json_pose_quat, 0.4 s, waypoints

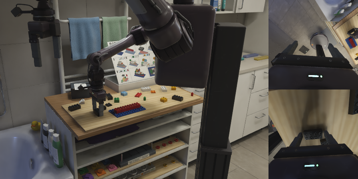R 476 -237 32, 0 0 -100, 69 -72 0, 78. L 470 209 424, 0 0 -100, 0 -100 0, 110. Base. Camera 29 937 618, 19 -92 -35, -98 -21 1
{"right": {"position": [0.476, -0.237, 0.032], "rotation": [0.001, 0.927, 0.374, 0.000], "gripper": 0.078}, "left": {"position": [0.470, 0.209, 0.424], "rotation": [0.000, -1.000, 0.000, 0.001], "gripper": 0.110}, "base": [0.000, 0.000, 0.000]}

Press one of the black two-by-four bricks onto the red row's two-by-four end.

{"right": {"position": [0.475, -0.237, 0.032], "rotation": [0.002, 0.926, 0.378, 0.001], "gripper": 0.023}, "left": {"rotation": [0.000, -1.000, 0.000, 0.000]}}
